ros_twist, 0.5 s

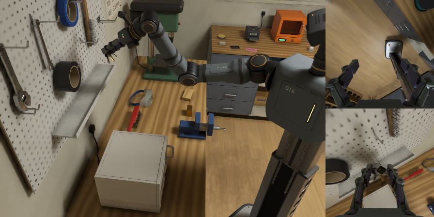R 539 -635 637, 42 -66 -62, -91 -30 -30, 42. L 402 336 512, 0 0 -100, 0 -100 0, 106. Camera 1007 326 1146, -48 -62 -62, -79 61 1

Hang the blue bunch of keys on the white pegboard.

right_twist: {linear: {x: -0.010, y: -0.083, z: 0.048}, angular: {x: 0.00, y: 0.00, z: 0.00}}
right_gripper: {position: 0.033}
left_twist: {linear: {x: 0.000, y: 0.000, z: 0.000}, angular: {x: 0.00, y: 0.00, z: 0.00}}
left_gripper: {position: 0.106}
